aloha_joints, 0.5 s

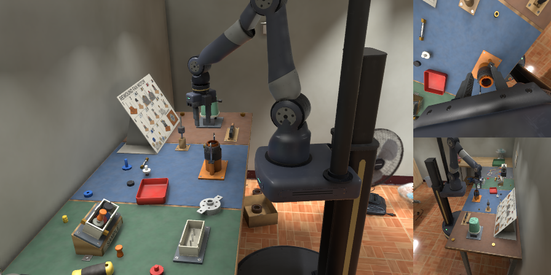R joints 29 18 107 0 55 26, 360 -168 190, 0 0 -100, -82 -57 0, 43. Torso joints 523. Base. Camera 344 1082 668, 0 -92 -40, -100 2 -5
[0.512, 0.319, 1.864, -0.001, 0.957, 0.448, 0.39, 0.523, 0.000, 0.000, 0.000]

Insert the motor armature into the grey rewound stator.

[0.638, 0.540, 1.510, -0.004, 1.089, 0.323, 0.39, 0.523, 0.000, 0.000, 0.000]
